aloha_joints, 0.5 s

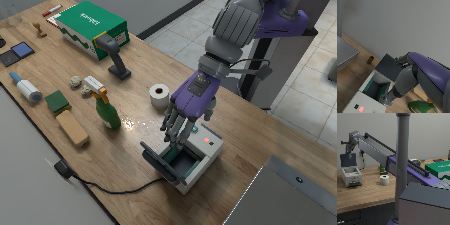R joints -64 101 281 -13 -58 23, 457 787 235, 6 13 -99, 70 70 13, 93, tips 15 -10 122, 21 103 119, 4 105 123, -13 105 119, -28 102 98. Torso joints 678. Camera 511 1017 643, 0 -57 -82, -100 4 -3
[-1.116, 1.771, 0.281, -0.229, -1.019, 0.393, 1.00, 0.015, -0.010, 0.122, 0.021, 0.103, 0.119, 0.004, 0.105, 0.123, -0.013, 0.105, 0.119, -0.028, 0.102, 0.098, 0.678]

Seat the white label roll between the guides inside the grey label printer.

[-0.893, 1.720, 0.190, 0.260, -0.964, 0.178, 1.00, 0.015, -0.010, 0.122, 0.021, 0.103, 0.119, 0.004, 0.105, 0.123, -0.013, 0.106, 0.119, -0.028, 0.101, 0.098, 0.678]
